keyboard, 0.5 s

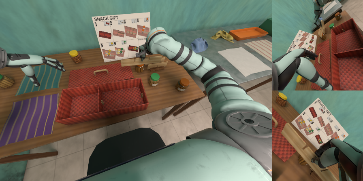R 50 368 441, -2 100 6, -27 -7 96, 0, tips 13 33 104, 17 43 105, 3 42 105. L -326 292 232, 0 100 0, -62 0 -79, 81, tips 13 10 103, 18 -89 104, 3 -90 105. Base. Head -17 52. Camera 544, 3 86 51, 100 -4 0

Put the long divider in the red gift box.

R> a42 r1 s72
